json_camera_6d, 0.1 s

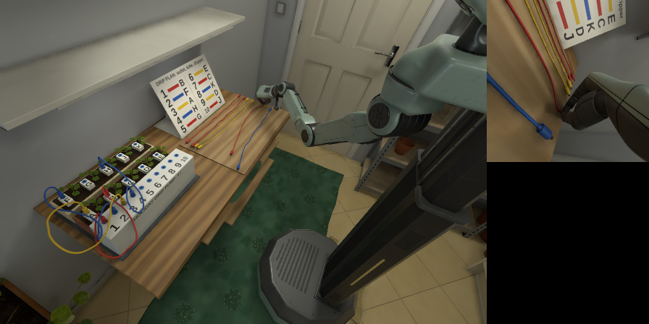R 127 -374 1471, 9 18 98, -89 -43 16, 0, tips 19 49 147, 22 64 149, 8 53 82, -14 50 73. Base. Camera 1613, 9 -69 -72
{"arm": {"position": [0.127, -0.374, 1.471], "rotation": [-0.449, 0.885, -0.127, -0.890, -0.429, 0.158], "gripper": 0.000, "thumb": [0.019, 0.049, 0.147], "index": [0.022, 0.064, 0.149], "middle": [0.008, 0.053, 0.082], "ring": [-0.014, 0.050, 0.073]}, "base": [0.000, 0.000, 0.000]}

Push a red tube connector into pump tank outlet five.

{"arm": {"position": [0.132, -0.378, 1.476], "rotation": [-0.487, 0.865, -0.119, -0.866, -0.461, 0.194], "gripper": 0.000, "thumb": [0.020, 0.051, 0.146], "index": [0.023, 0.062, 0.148], "middle": [0.008, 0.053, 0.082], "ring": [-0.014, 0.050, 0.072]}, "base": [0.000, 0.000, 0.000]}
